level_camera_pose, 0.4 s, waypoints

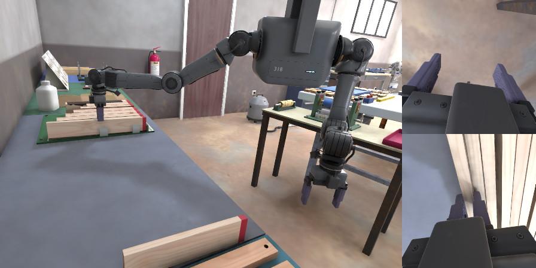R -482 387 1153, -2 100 -1, -47 0 88, 17. L 434 463 664, 0 100 0, -100 0 7, 94. Base. Camera 489, 3 35 93, 100 -7 0
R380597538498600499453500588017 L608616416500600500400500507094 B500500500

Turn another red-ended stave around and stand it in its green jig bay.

R380597538498600499453500588000
